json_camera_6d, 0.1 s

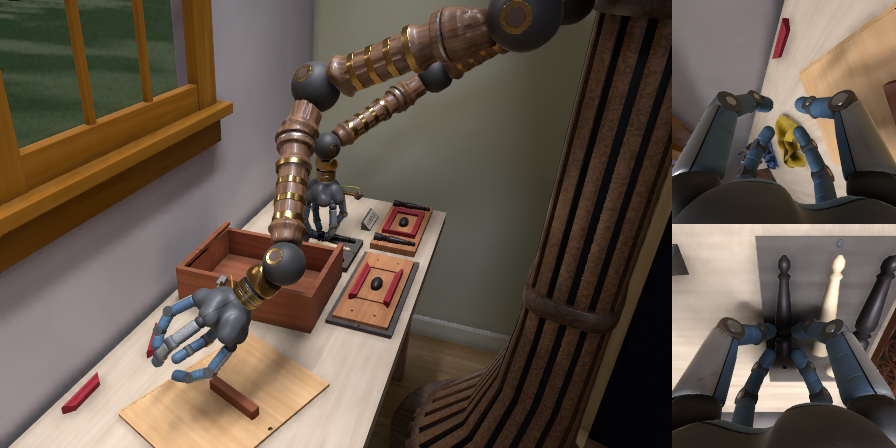R -40 21 1740, -5 89 46, -89 17 -41, 39, tips 0 -29 179, 28 0 179, 0 30 179, -31 0 179. L -315 254 1038, -77 63 5, 20 17 97, 50, tips 0 35 179, 35 0 178, 0 -34 179, -34 0 179. Base. Camera 867, 5 -88 -46
{"right": {"position": [-0.040, 0.021, 1.740], "rotation": [0.445, 0.430, -0.786, -0.894, 0.169, -0.414], "gripper": 0.039, "thumb": [0.000, -0.029, 0.179], "index": [0.028, 0.000, 0.179], "middle": [0.000, 0.030, 0.179], "ring": [-0.031, 0.000, 0.179]}, "left": {"position": [-0.315, 0.254, 1.038], "rotation": [-0.604, -0.755, 0.256, 0.197, 0.170, 0.965], "gripper": 0.050, "thumb": [0.000, 0.035, 0.179], "index": [0.035, 0.000, 0.178], "middle": [0.000, -0.034, 0.179], "ring": [-0.034, 0.000, 0.179]}, "base": [0.000, 0.000, 0.000]}

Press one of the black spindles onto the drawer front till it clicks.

{"right": {"position": [-0.040, 0.026, 1.744], "rotation": [0.445, 0.432, -0.785, -0.894, 0.168, -0.414], "gripper": 0.032, "thumb": [0.000, -0.025, 0.179], "index": [0.024, 0.000, 0.179], "middle": [0.000, 0.027, 0.179], "ring": [-0.029, 0.000, 0.179]}, "left": {"position": [-0.315, 0.254, 1.038], "rotation": [-0.603, -0.755, 0.256, 0.197, 0.170, 0.965], "gripper": 0.050, "thumb": [0.000, 0.035, 0.179], "index": [0.035, 0.000, 0.178], "middle": [0.000, -0.035, 0.178], "ring": [-0.035, 0.000, 0.178]}, "base": [0.000, 0.000, 0.000]}
